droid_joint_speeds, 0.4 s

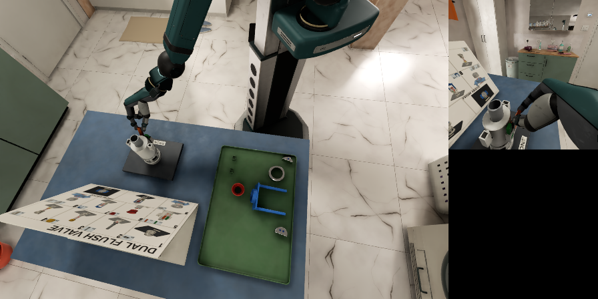R joints 88 46 99 -17 53, 115 -681 1003, 49 -39 -78, -62 -79 1, 2, tips 15 34 125, 16 57 126, 7 43 69. Torso joints 733. Base. Camera 562 -524 1582, -39 10 -91, 41 91 -7

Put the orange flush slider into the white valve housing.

[-0.01, 0.02, -0.03, 0.01, 0.00, 1.00, 0.000, 0.000, 0.000, 0.000, 0.000, 0.000, 0.000, 0.000, 0.000, 0.000, 0.000, 0.000, 0.000]
